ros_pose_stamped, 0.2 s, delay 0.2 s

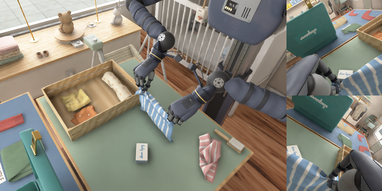R 457 -126 997, 12 9 -99, 99 -10 11, 0, tips 15 37 125, 18 50 125, 7 45 63, -10 43 56, -22 42 51. L 477 56 997, 8 -22 -97, -98 14 -11, 0, tips 13 -35 125, 17 -48 124, 7 -45 63, -10 -43 56, -22 -42 51. Base. Camera 872 328 1604, -46 -51 -72, -76 65 3
right_pose: {position: {x: 0.4567, y: -0.1262, z: 0.9966}, orientation: {x: 0.736, y: 0.672, z: 0.074, w: 0.008}}
right_gripper: {position: 0.0000}
right_thumb: {thumb_x: 0.0153, thumb_y: 0.0367, thumb_z: 0.1245}
right_index: {index_x: 0.0176, index_y: 0.0500, index_z: 0.1252}
right_middle: {middle_x: 0.0065, middle_y: 0.0449, middle_z: 0.0627}
right_ring: {ring_x: -0.0102, ring_y: 0.0430, ring_z: 0.0561}
right_little: {little_x: -0.0219, little_y: 0.0416, little_z: 0.0510}
left_pose: {position: {x: 0.4771, y: 0.0559, z: 0.9965}, orientation: {x: 0.647, y: -0.753, z: 0.111, w: 0.042}}
left_gripper: {position: 0.0000}
left_thumb: {thumb_x: 0.0125, thumb_y: -0.0352, thumb_z: 0.1247}
left_index: {index_x: 0.0174, index_y: -0.0476, index_z: 0.1244}
left_middle: {middle_x: 0.0065, middle_y: -0.0449, middle_z: 0.0628}
left_ring: {ring_x: -0.0097, ring_y: -0.0427, ring_z: 0.0558}
left_little: {little_x: -0.0217, little_y: -0.0415, little_z: 0.0508}
base: {forward: 0.0000, left: 0.0000, turn_left: 0.000}

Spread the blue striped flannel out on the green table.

right_pose: {position: {x: 0.4775, y: -0.1277, z: 1.0294}, orientation: {x: 0.731, y: 0.677, z: 0.083, w: 0.015}}
right_thumb: {thumb_x: 0.0161, thumb_y: 0.0534, thumb_z: 0.1189}
right_index: {index_x: 0.0200, index_y: 0.0324, index_z: 0.1173}
right_middle: {middle_x: 0.0066, middle_y: 0.0448, middle_z: 0.0626}
right_ring: {ring_x: -0.0106, ring_y: 0.0426, ring_z: 0.0556}
right_little: {little_x: -0.0213, little_y: 0.0411, little_z: 0.0516}
left_pose: {position: {x: 0.4947, y: 0.0558, z: 1.0290}, orientation: {x: 0.650, y: -0.750, z: 0.117, w: 0.036}}
left_gripper: {position: 0.0004}
left_thumb: {thumb_x: 0.0167, thumb_y: -0.0539, thumb_z: 0.1184}
left_index: {index_x: 0.0202, index_y: -0.0321, index_z: 0.1176}
left_middle: {middle_x: 0.0066, middle_y: -0.0446, middle_z: 0.0629}
left_ring: {ring_x: -0.0098, ring_y: -0.0430, ring_z: 0.0555}
left_little: {little_x: -0.0213, little_y: -0.0415, little_z: 0.0508}
base: {forward: -0.0001, left: 0.0000, turn_left: 0.000}
